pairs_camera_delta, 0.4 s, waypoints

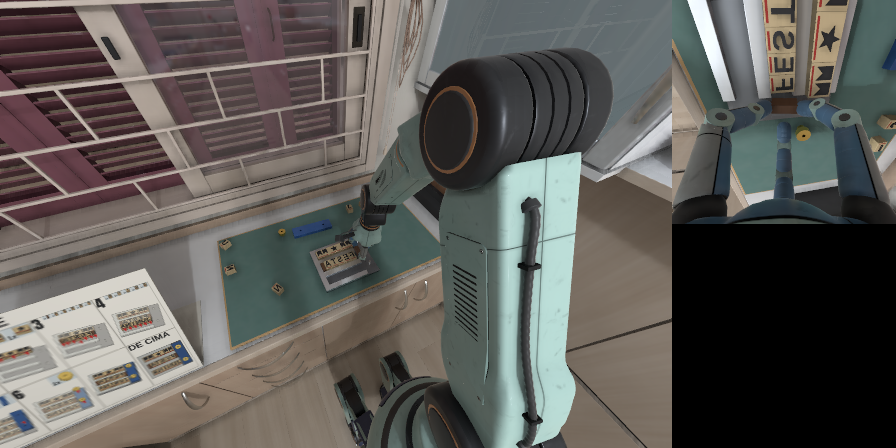R 85 80 749, -6 56 83, 13 -82 56, 26, tips 0 -24 147, 21 13 147, -13 8 145. Base. Camera 685, 0 -66 -75

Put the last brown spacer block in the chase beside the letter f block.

position x=+4 y=+4 z=+10 rotation rx=+0.3 ry=-0.3 rz=-0.9 grip=-15 thumb thumb_x=+0 thumb_y=+4 thumb_z=-1 index index_x=-3 index_y=-6 index_z=-2 middle middle_x=+0 middle_y=+0 middle_z=+0 | base forward=+0 left=+0 turn_left=+0.0
